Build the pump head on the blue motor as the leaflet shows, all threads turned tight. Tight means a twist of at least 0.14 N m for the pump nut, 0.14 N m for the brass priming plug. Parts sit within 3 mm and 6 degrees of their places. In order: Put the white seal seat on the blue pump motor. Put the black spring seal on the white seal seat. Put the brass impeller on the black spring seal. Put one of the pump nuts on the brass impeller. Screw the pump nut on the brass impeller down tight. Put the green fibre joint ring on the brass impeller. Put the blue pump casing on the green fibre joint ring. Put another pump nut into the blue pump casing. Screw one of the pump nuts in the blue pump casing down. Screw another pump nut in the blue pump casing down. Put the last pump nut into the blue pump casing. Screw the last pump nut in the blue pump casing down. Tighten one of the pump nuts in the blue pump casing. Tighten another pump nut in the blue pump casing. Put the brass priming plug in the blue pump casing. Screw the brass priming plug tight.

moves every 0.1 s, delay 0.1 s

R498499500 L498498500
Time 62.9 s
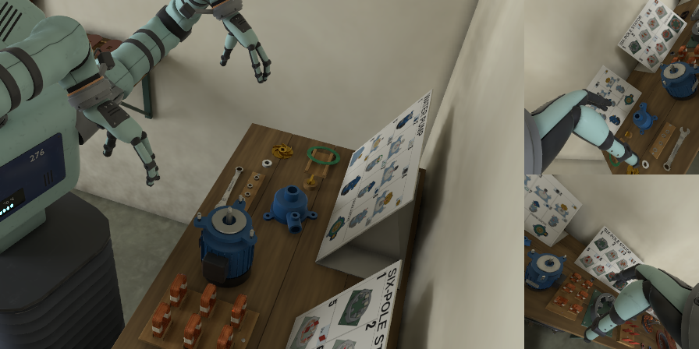C541 R455640412500600500584500445081t513490603i518589604m503590605e399597358 L498644497500600499416500555081t513510603i518411604m503410605e453650557

B501501506
B503504520
B504508538
B506510551
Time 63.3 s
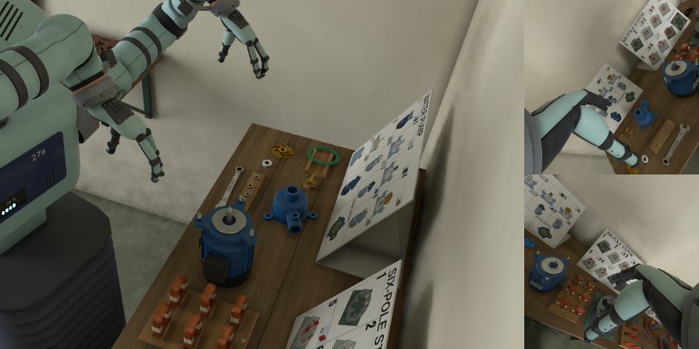C541 R458640417500600500587500451081t513490603i518589604m503590605e407597361 L496644504500600500413500549081t513510603i518411604m503410605e448650562

B507511557
B506511555
B505509545
L496497497 B504506529
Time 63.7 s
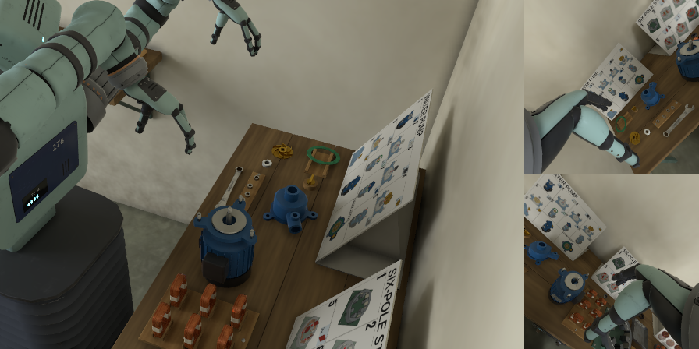C541 R468640434499600500594500465081t513490603i518589604m503590605e425597369 L491644527500600499406500535081t513510603i518411604m503410605e433650575

hold
R498498496
hold
hold
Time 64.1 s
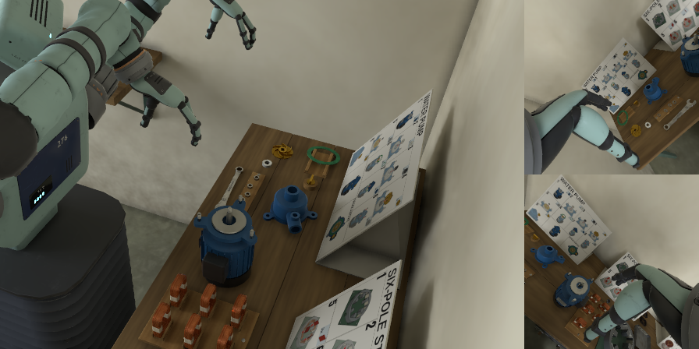C541 R468640435500600500594500467081t513490603i518589604m503590605e427597370 L489644528500600499406500533081t513510603i518411604m503410605e432650576

hold
hold
hold
hold
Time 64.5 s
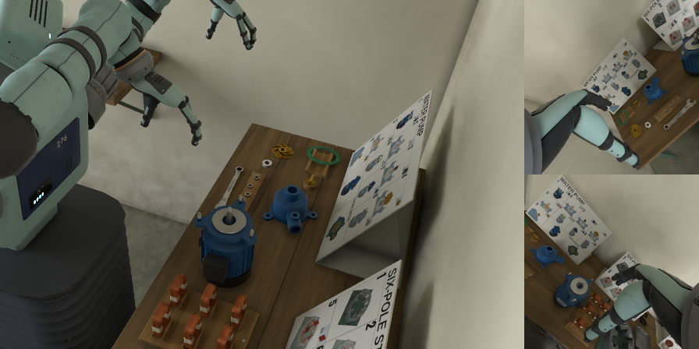C541 R468640436500600500594500467081t513490603i518589604m503590605e427597370 L489644529500600499406500533081t513510603i518411604m503410605e432650576

hold
hold
L500500498
L503502495499501501500
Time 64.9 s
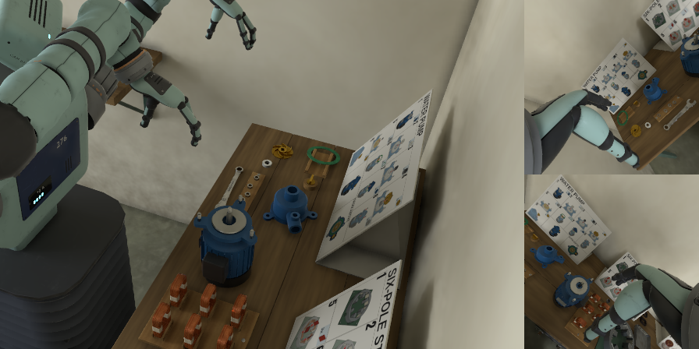C541 R468640435500600500594500467081t513490603i518589604m503590605e427597370 L490644528500600499406500533081t513510603i518411604m503410605e432650576

L505504491e509503498
L506506487500501501500e512503497
L508507484500502502500e513500496
L510508481499502502500e515500495
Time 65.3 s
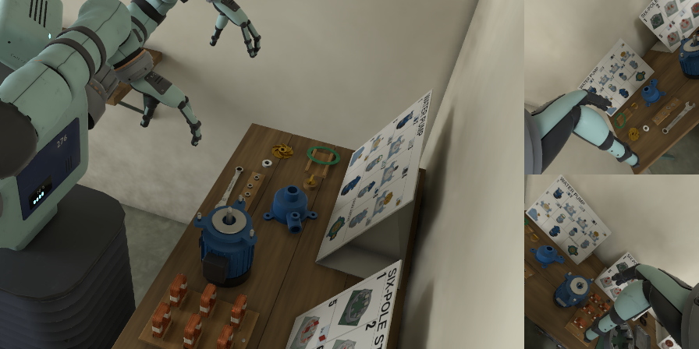C541 R468640436500600500594500467081t513490603i518589604m503590605e427597370 L493647523497600498406498535081t513510603i518411604m503410605e437650575

L511509479500501502500e517499494
L511510478500501502500e518499493
L511510476501501501500e517495492
L511510476502501500500e516494492
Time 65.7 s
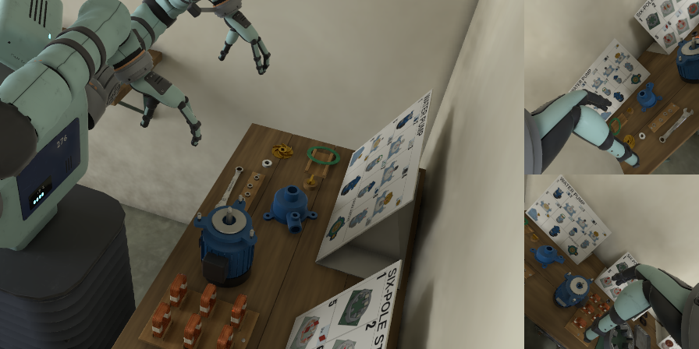C541 R468640436500600500594500467081t513490603i518589604m503590605e427597370 L499653513493600499407494537081t513510603i518411604m503410605e444648571

L511510477502500500500e515491491
L511510479502499500500e513489491
L510509482503498500500e512490492
L510508486503497499500e510489492
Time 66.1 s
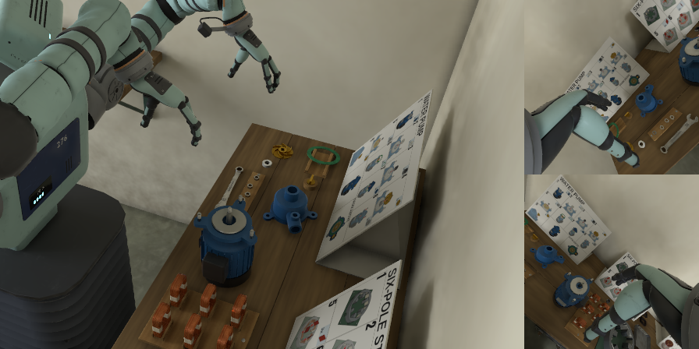C541 R468640436500600500594500467081t513490603i518589604m503590605e427597370 L505658504492600504407491535081t513510603i518411604m503410605e450643567

L511507490503495498500e505485493
L510506495503494497500e502487495
L510505500503494497500e500488496
L510505504502493497500e496488498
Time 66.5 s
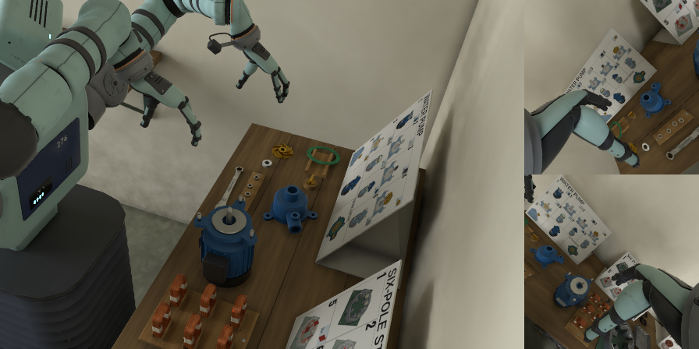C541 R468640436500600500594500467081t513490603i518589604m503590605e427597370 L510661502494599509404492527081t513510603i518411604m503410605e451636565

L509504508501492497500e492489500
L507503512500491497500
L506503514499491497500
L505504515499492497500e489496503
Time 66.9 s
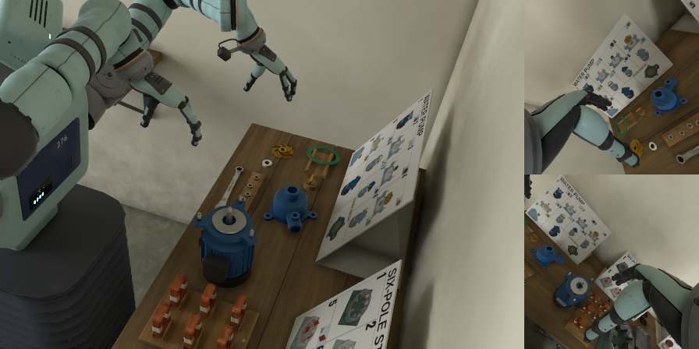C541 R468640436500600500594500467081t513490603i518589604m503590605e427597370 L514664508497600509401496514081t513510603i518411604m503410605e447631565

L504504516498492498500e490499504
L502504515497492498500e490501504
L501504514497493498500e491502504
L500504512497495499500e493503504
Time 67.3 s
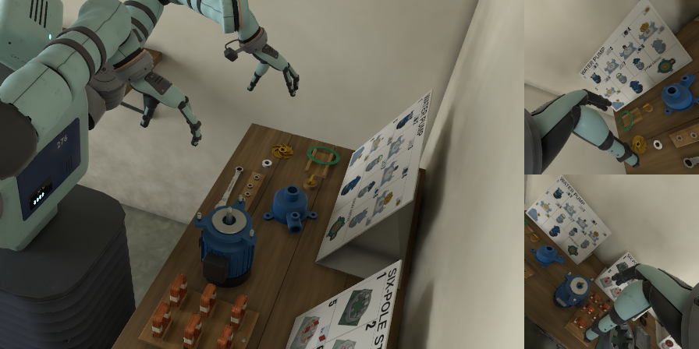C541 R468640436500600500594500467081t513490603i518589604m503590605e427597370 L516666514499600504400499502081t513510603i518411604m503410605e442631567

L500504510498496500500e494502503
L500504507498496499500e496502502
L499503505498497499500e497503502
L499501503499498500500e499502501
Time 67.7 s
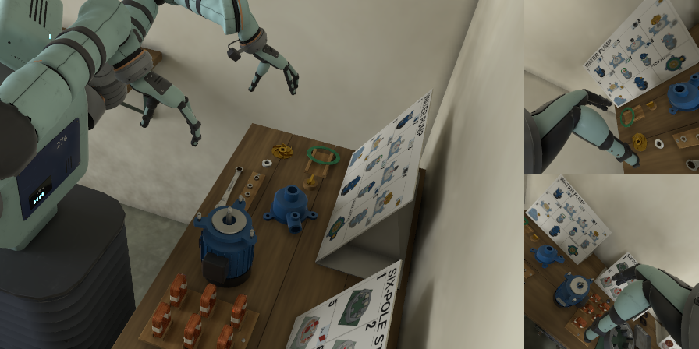C541 R468640436500600500594500467081t513490603i518589604m503590605e427597370 L517668518500600500400500497081t513510603i518411604m503410605e439632568

hold
L498499500
hold
hold
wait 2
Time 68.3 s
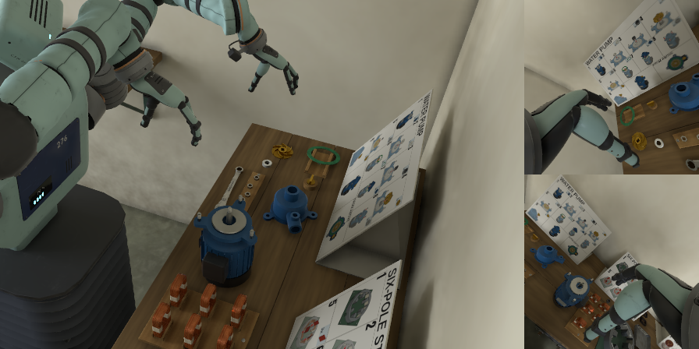C541 R468640436500600500594500467081t513490603i518589604m503590605e427597370 L517669519500600500400500496081t513510603i518411604m503410605e439633568

L498497499
L497496499
hold
hold
hold
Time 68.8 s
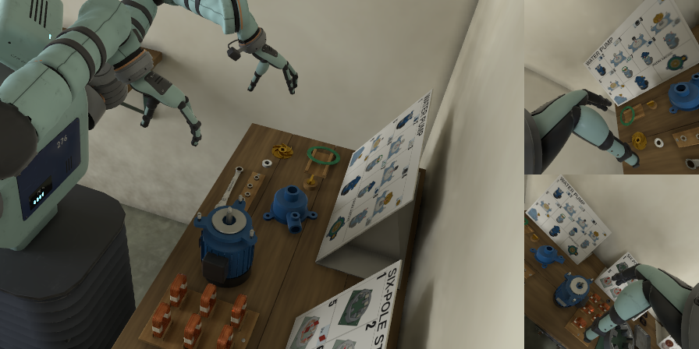C541 R468640436500600500594500467081t513490603i518589604m503590605e427597370 L516669518500600500400500496081t513510603i518411604m503410605e438632568

R498499500501500500500
R498501502503500501500
R497503504507501503500e502503497
R495504507511501505500e501503495
R493505511515502507500e503506492
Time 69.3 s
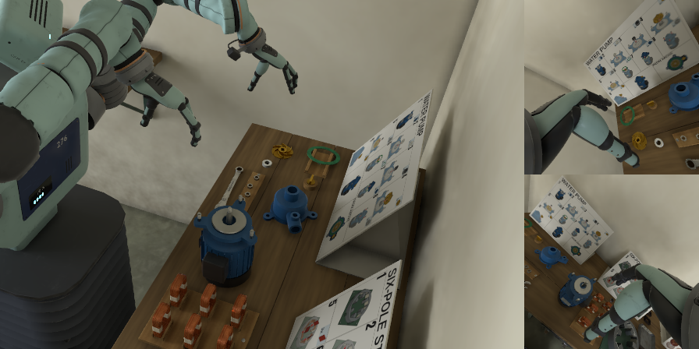C541 R467641438496600507594506466081t513490603i518589604m503590605e427598369 L516669519500600500400500496081t513510603i518411604m503410605e438633568

R491505515520503510500e505508490
R490504519525505512500e506510487
R487501522530507515500e505512485
R485495525534510520500e506515483
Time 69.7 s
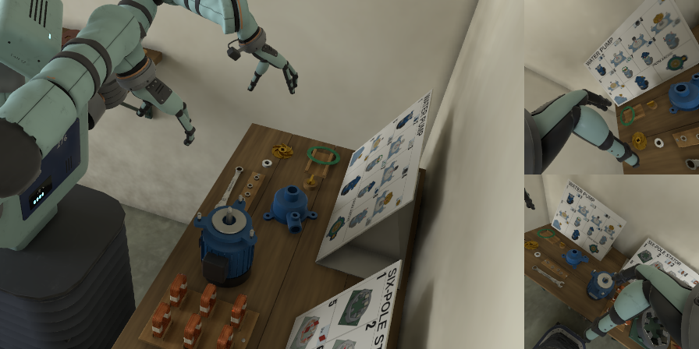C541 R463643446482590539589532467081t513490603i518589604m503590605e429602364 L516669519500600500400500496081t513510603i518411604m503410605e438632568

R485487526538513524500e506517482
R486478526541517529500e505518480 L499498499
R490467523544521535500e505520479
R498456517546524540500e504522478
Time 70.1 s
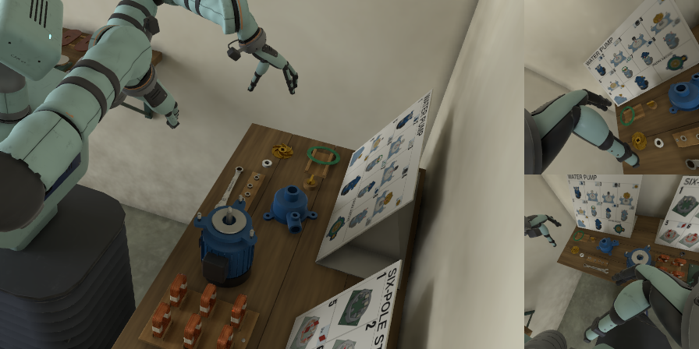C541 R457635460469542586559579483081t513490603i518589604m503590605e431609356 L516669518500600500400500496081t513510603i518411604m503410605e438632568

R509449507547526546500e502523477
R522446494548528552500e501525476
R535447480549529558500e501527477
R547455464550529562500e499528477
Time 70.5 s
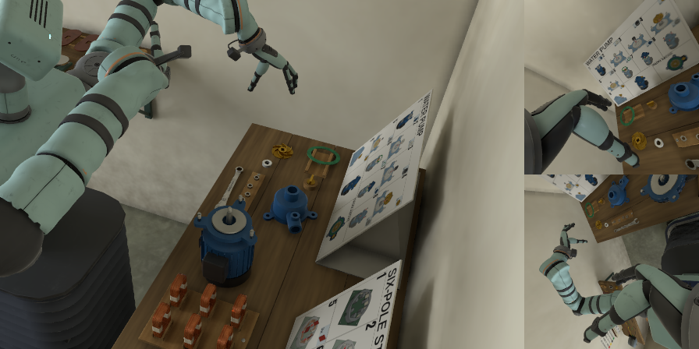C541 R465611462510464593492593537081t513490603i518589604m503590605e431619346 L516669518500600500400500496081t513510603i518411604m503410605e438632568

R558469449550528565500e496527477
R563487437551528566500
R561509429551528566500
R554529424550528563500
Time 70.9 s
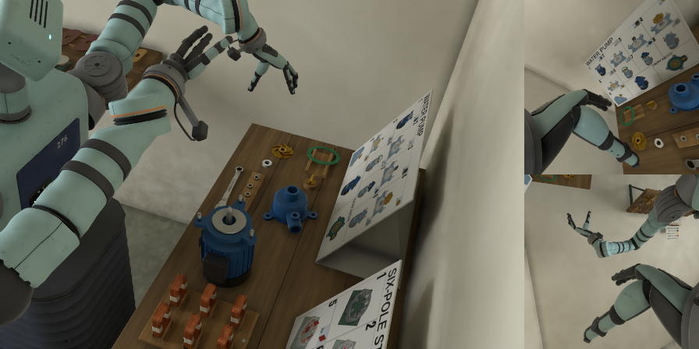C541 R494601437586465537464510593081t513490603i518589604m503590605e429629336 L516669518500600500400500496081t513510603i518411604m503410605e438633568

R541542424546529558500
R525548426540529552500e484515483
R509547432532527544500e481512484
R495542440524525539500e480507486 Le502498499
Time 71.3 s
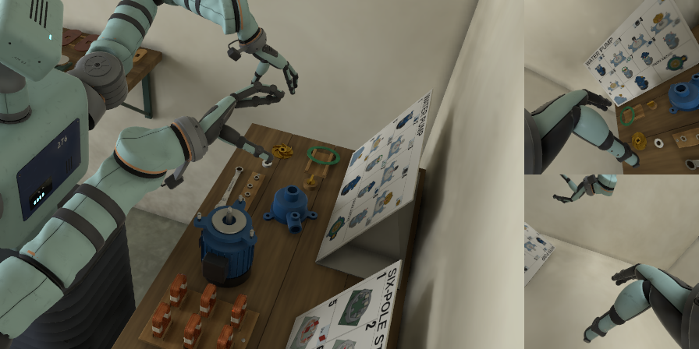C541 R511622403592538496527443578081t513490603i518589604m503590605e422637328 L516669518500600500400500496081t513510603i518411604m503410605e438632569

R484539447519522536500e479503488
R477537455515519534500e479501489
R472532463513516531500e480499491
R468528471511514529500e482500492
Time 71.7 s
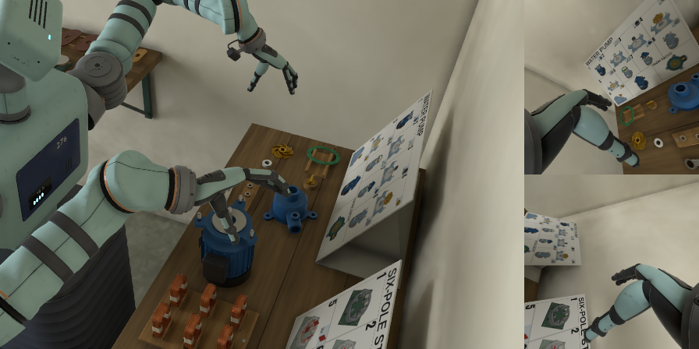C541 R504641381557581489575454547081t513490603i518589604m503590605e412638322 L516669518500600500400500496081t513510603i518411604m503410605e438632568

R466524477509511527500e484499494
R467519482508509524500e487501495
R470514486506507520500e489501496
R473511489505505517500e489498497
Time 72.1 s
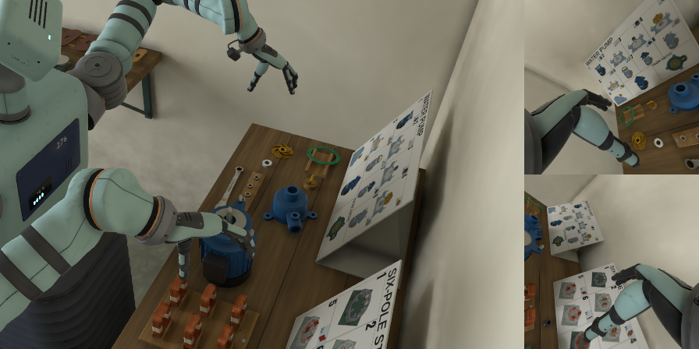C541 R489652372521598495594481529081t513490603i518589604m503590605e405638320 L516669518500600500400500496081t513510603i518411604m503410605e438632568

R476508492504504514500e491498498
R481504495503503511500e495499499
R487502497502501507500e498502499
R493500498501500504500e499499500
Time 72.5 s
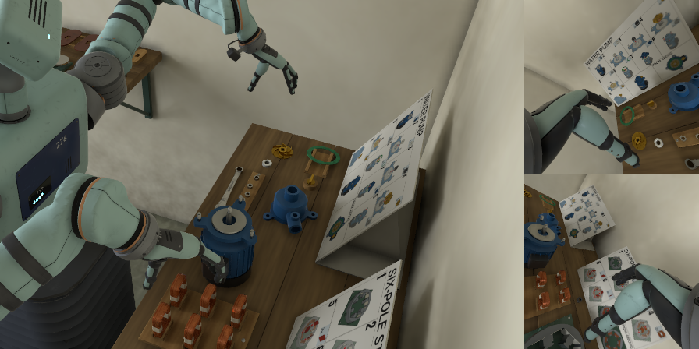C541 R479656369502600500597498523081t513490603i518589604m503590605e402638319 L516669518500600500400500496081t513510603i518411604m503410605e438632568

Re501498501
hold
hold
hold
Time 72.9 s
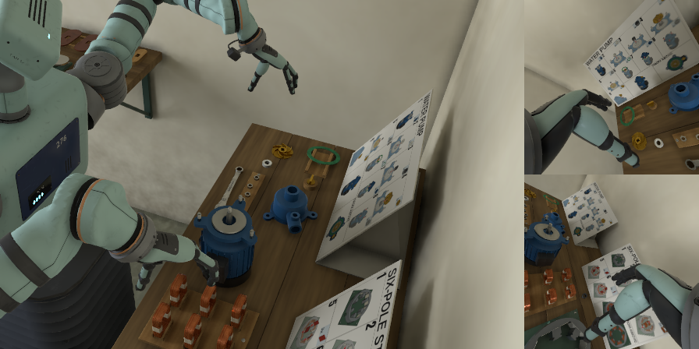C541 R478656368500600500597500523081t513490603i518589604m503590605e401637319 L516669518500600500400500496081t513510603i518411604m503410605e438632568

hold
hold
R498498500
hold
R498498500
hold
hold
hold
hold
Li501500500m501500500
Li502500500
Lm502500500
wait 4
L499500500t500497501i500506501m500503500
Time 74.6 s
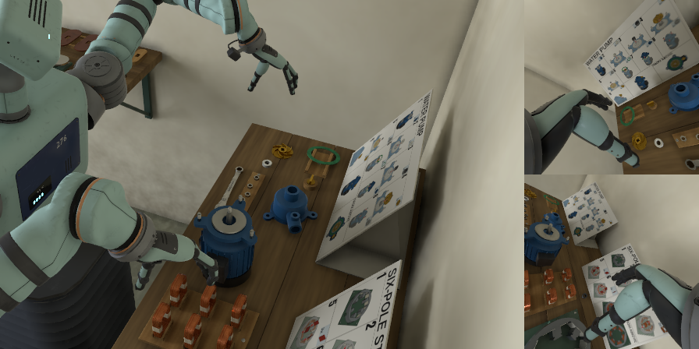C541 R478656368500600500597500523081t513490603i518589604m503590605e401637319 L516669518500600500400500496081t513510603i520411604m506411605e438632568

L499505500499501499500t500492501i500512501m500509500
L499523502499502500500t500489501i500514501m500512500
L500543504500503500500t500488500i500512500m500512500
L501552504t500489500i500511500m500512500
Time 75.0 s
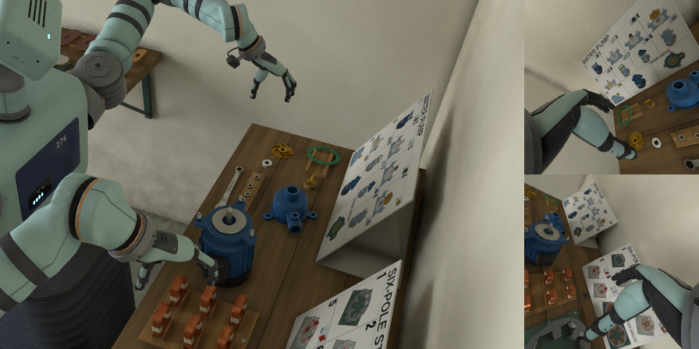C541 R478656368500600500597500523081t513490603i518589604m503590605e401637319 L517680519500600500400500499063t513500605i520426606m505422605e437632569

L502553503500502499500t500489500i500505500m500512500
L501554503500502500500t500494500i500504500m500505500
L501552504499502500500t500495500i500503500m500505500
L501546503499502499500t499500500i501500500m500501500
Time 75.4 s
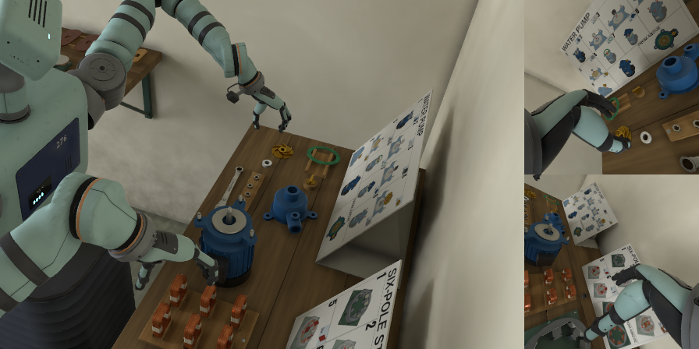C541 R478656368500600500597500523081t513490603i518589604m503590605e401637319 L518704521500600499400500501046t513490605i520432606m505432605e442634568

L500538503500502499500t500493499i500503499m500505499
L499524502t500499500i500501500m500502500
L499512500t501494500i500504500m500503500
L499504500t500501500i500500501m500499500
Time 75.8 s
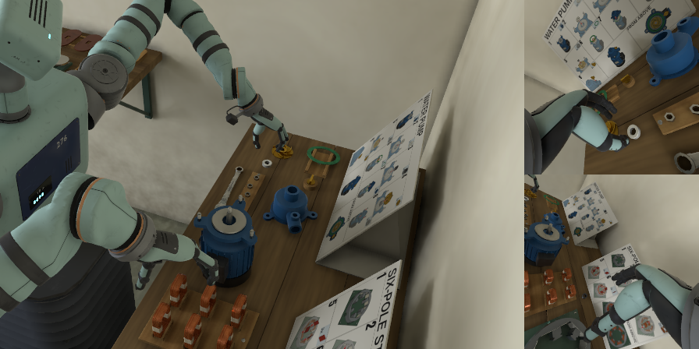C541 R478656368500600500597500523081t513490603i518589604m503590605e401637319 L518716522500600499400500503039t513487604i520435605m505435605e446637567

L499500500m500499500
Lt500501500i500499500
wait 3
L500505500
L500512500
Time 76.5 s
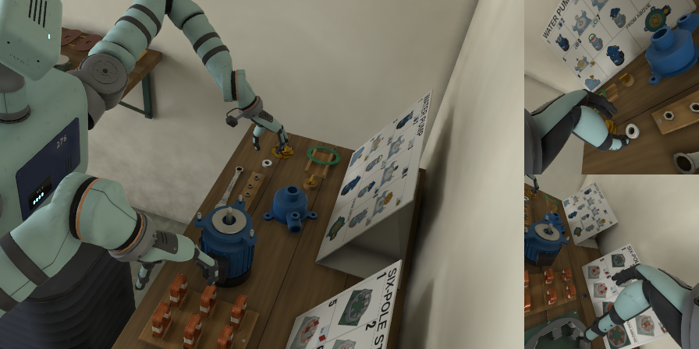C541 R478656368500600500597500523081t513490603i518589604m503590605e401637319 L518717522500600499400500503040t513487604i520434606m505434605e447637567

L500519500501501500500
L500523500
L500517501
L499508500
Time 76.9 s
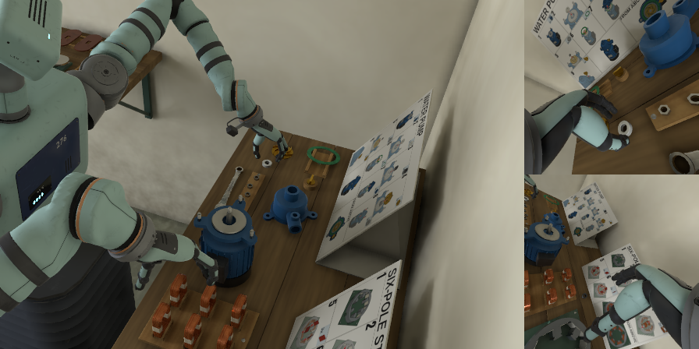C541 R478656368500600500597500523081t513490603i518589604m503590605e401637319 L519726522500600500400500504040t513487604i520434606m505434605e452641566

L498502500
hold
hold
hold
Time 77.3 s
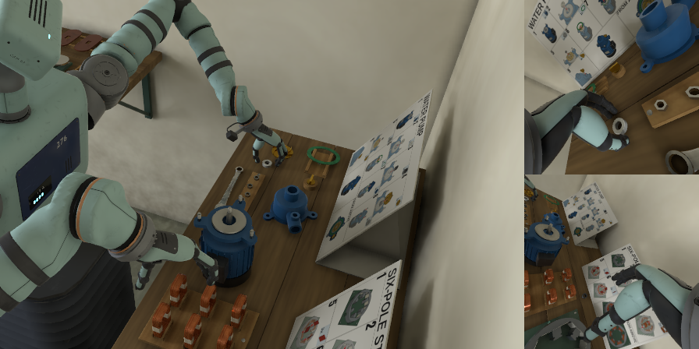C541 R478656368500600500597500523081t513490603i518589604m503590605e401637319 L519728522500600500400500504040t513487604i520434606m505434605e452641566

hold
hold
hold
L499499500
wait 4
L499499500
hold
L499500500
hold
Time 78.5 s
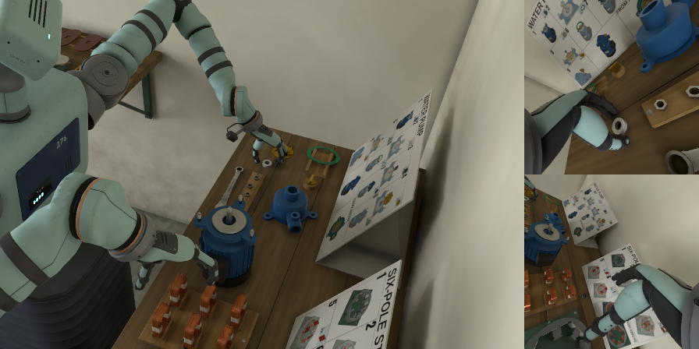C541 R478656368500600500597500523081t513490603i518589604m503590605e401637319 L519729522500600500400500504040t513487604i520434606m505434605e452641566

L499500500
hold
L499500500
hold
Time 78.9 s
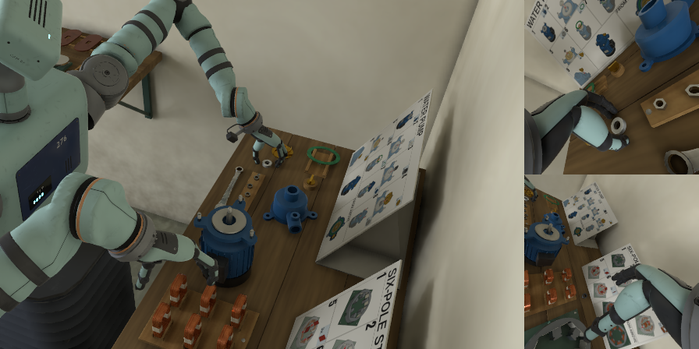C541 R478656368500600500597500523081t513490603i518589604m503590605e401637319 L519729522500600500400500504040t513487604i520435606m505434605e453642566

L499500500
hold
Lt500501500
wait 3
L499499500
hold
hold
Lt500495500i500505500m500505500
hold
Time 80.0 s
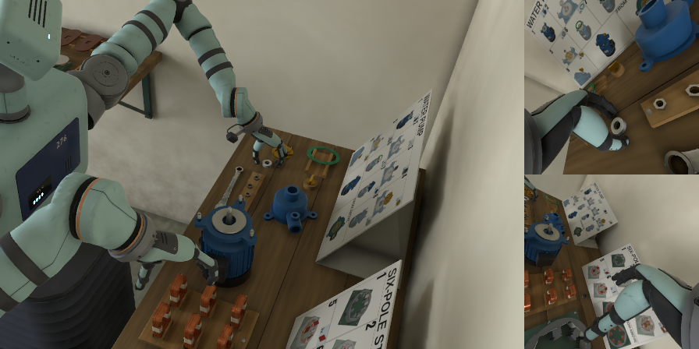C541 R478656368500600500597500523081t513490603i518589604m503590605e401637319 L519729522500600500400500504039t513487604i520435606m505435605e453642566

Li500505500m500505500
Lt500496500i500506500m500505500
Lt500496500i500506500m500505500
Lt500496500i500506500m500505500
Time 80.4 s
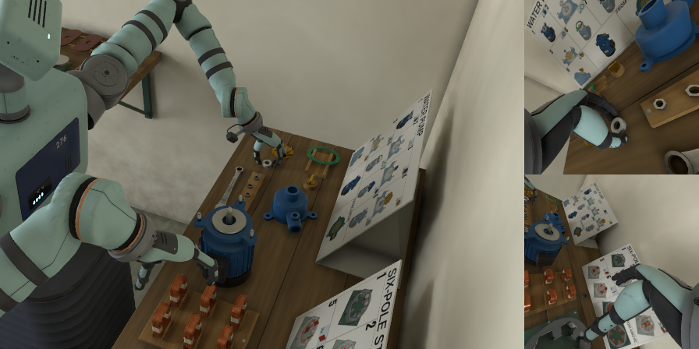C541 R478656368500600500597500523081t513490603i518589604m503590605e401637319 L519729522500600500400500504028t513482604i520441606m505442605e453642566

Lt500496500i500507500m500505500
Lt500496500i500507500m500505500
Lt499500500i500507499m500501500
Lt500497499i500503499m500501499
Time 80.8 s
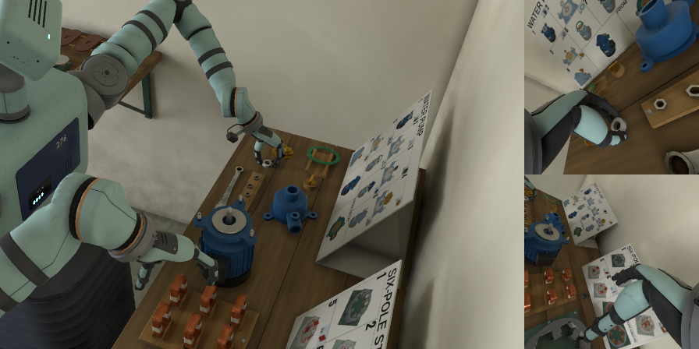C541 R478656368500600500597500523081t513490603i518589604m503590605e401637319 L519729522500600500400500504022t513480605i521447606m505446606e453642566

Lt501491498i499504498m500503498
Lt502485497i499505498m500505498
Lt502485496i498507498m500506498
hold
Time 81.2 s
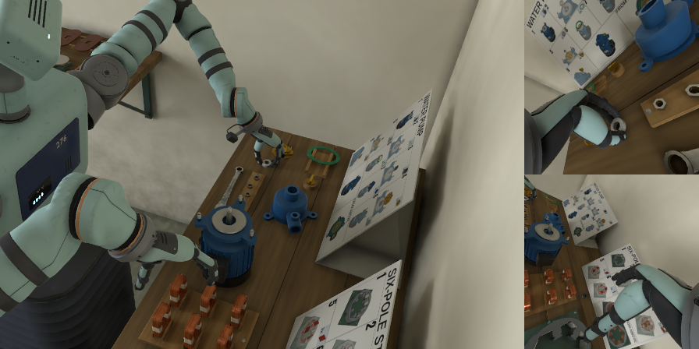C541 R478656368500600500597500523081t513490603i518589604m503590605e401637319 L519729522500600500400500504019t513479604i520447605m506446605e453642566

Lt501486496i499507498m499507498
hold
hold
hold
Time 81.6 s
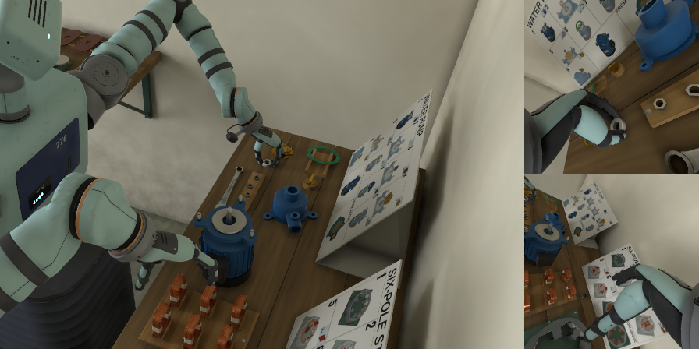C541 R478656368500600500597500523081t513490603i518589604m504590605e401637319 L519729522500600500400500504019t513478604i521448605m505446605e453642566

Ri501500500
Rm501500500
Ri502500500m502500500
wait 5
R507503500500495500500t500505501i500492501m500494500 L499495500
R518508500500490500500t500511501i500486501m500489500 L499490500
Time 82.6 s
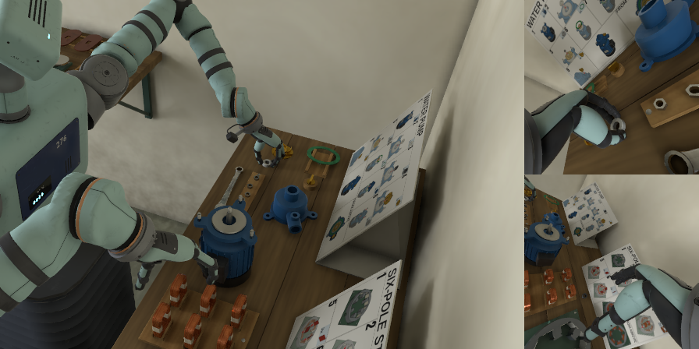C541 R479657368500600500596500526081t513491604i520587605m505589605e403638319 L519728522500600500400500504019t513478604i521448605m505446605e452641566

R532515499500488500500t500512501i500486501m500488500 L499480500t501491498i499505499m500505498
R542522498500488499500t500512500i500489500m500488500 L499469500
R544528498500488499500t500511500i500489500m500488500 L499457500
R541533499500488499500t500512500i500491500m500488500 L499449500t501489497i498506498
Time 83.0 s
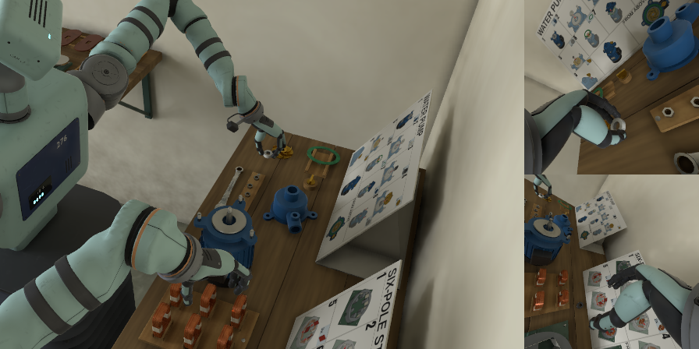C541 R497667368499600500590501544054t513505605i520570606m505573605e417647322 L519716522500600500400500504019t513478604i521447606m505446605e446636567

R534539499500488499500t500505500i500499500m500498500 L498445499t501487497i498507498m500506498
R528544499500489499500t501514498i500494499m500494499 L499444499t501486496m500507497
R521548499500489498500t500502500i500498500m500497500 L499445500500503501500
R514551499500488498500t500506499i500495499m500495499 L499445499500506501500
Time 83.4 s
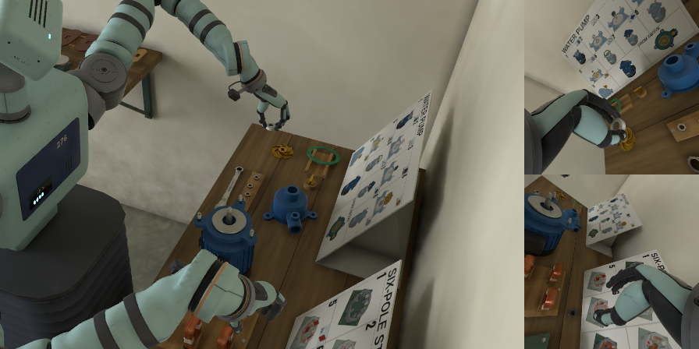C541 R510686368499600501580500559035t513517604i520564605m505566605e427660328 L519692522500600500400500506019t513478604i520447606m505446605e438631568

R507552499500488499500t499497500i500501500m500499500 L499445496500508500500e494501502
R502552499499488499500t500498500 L499447491499508500500
R500547499499488499500 L498456480499508500500
R499538499500489500500 L497467469500508500500
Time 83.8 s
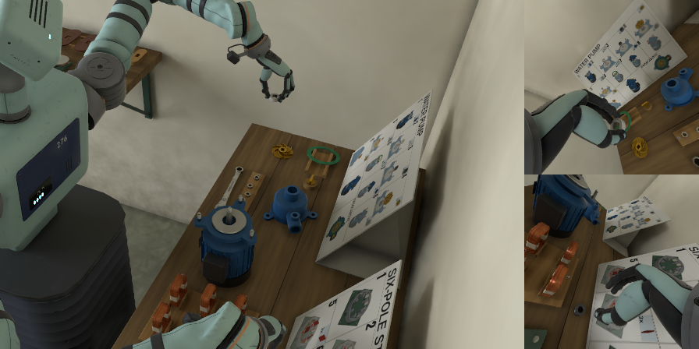C541 R513709368500600500568500574037t513515604i520564605m505564605e429674331 L519670517500600500402500518019t513478604i520447606m505446605e437631568

R499525500500494500500 L496479457500508500500
R499512500 L495490448500508500500
R498504499 L495496446500508500500
R498501500 L495499445500508500500
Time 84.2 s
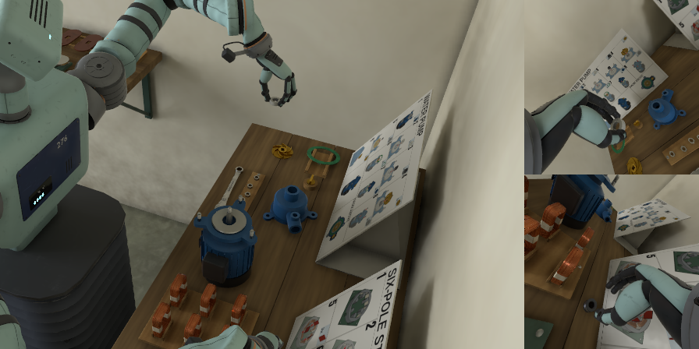C541 R513717368500600500564500577038t513515604i520565605m505564605e429679333 L518665496500600500405500530019t513478604i520447606m505446605e453634564

L495500445499508500500
L495499446499508500500
L495499452500508500500e535502471
L496500461500507500500
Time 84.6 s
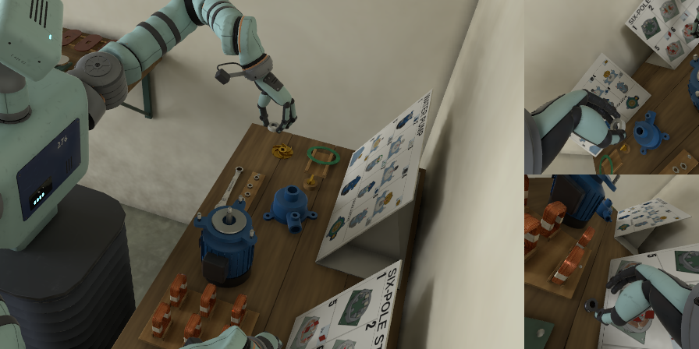C541 R513717368500600500564500577038t513514604i520565605m505564605e429679333 L516665473499600501409499542019t513478604i520447606m505446605e471636552

L496499477499504500500t500487497
Lt499489497i499506498m500506498
Lt499490498m500505498
Lt500490498i499505498
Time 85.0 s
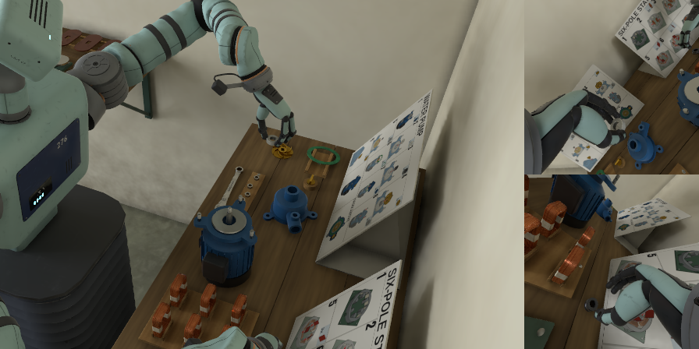C541 R513717368500600500564500577038t513514604i520565605m505564605e429679333 L516665467499600500411499545019t512478604i520448606m505446605e474636548

hold
hold
R499505500500499500500
R499512500
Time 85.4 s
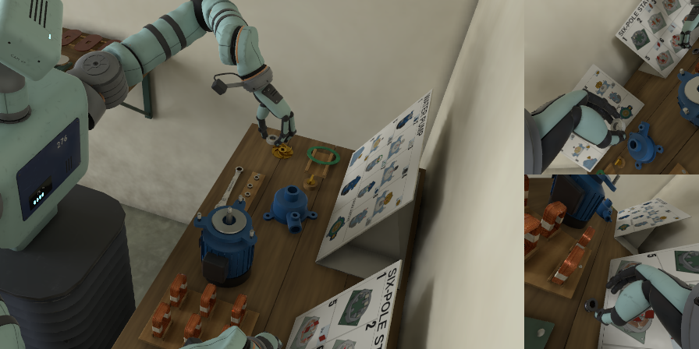C541 R513718368500600500563500578038t513514604i520565605m505564605e429679333 L516666467499600500411500545019t512479604i520448605m505446605e474636548

R499519500
R499523500 L499498500
R499518500
R499509500
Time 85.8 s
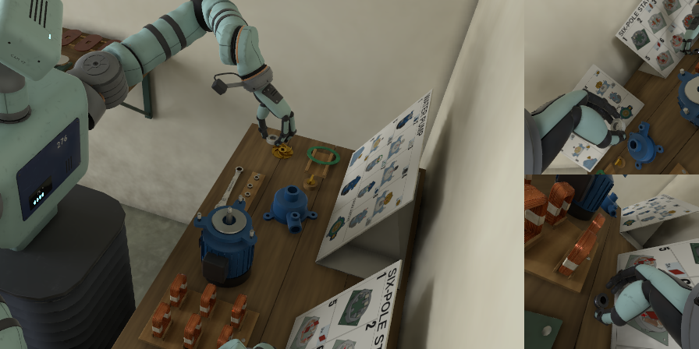C541 R513728368500600500563500578038t513514604i520565605m505564605e429684335 L516665467499600500411499545019t512479604i520448605m505446605e474636548

hold
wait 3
Rt500502500i500498500m500498500
Rt500504500i500496500m500496500
Rt500504500i500496500
